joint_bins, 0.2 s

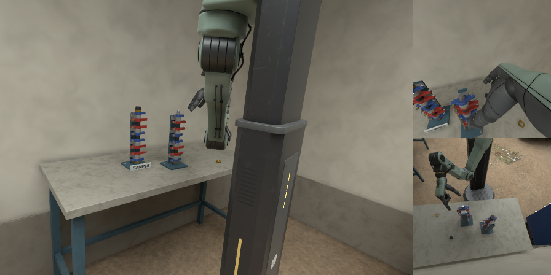R joints 62 33 116 41 -110 23, 486 -394 1087, 41 40 -82, 71 -71 0, 71, tips 19 -4 149, 19 119 150, 8 53 89, -14 48 80. Torso joints 593. Base. Camera -320 626 1205, 54 -81 -21, -82 -57 9

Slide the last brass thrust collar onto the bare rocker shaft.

128 128 128 128 128 128 183 128 128 129 128 131 127 128 128 128 128 128 128 128 128 128 128
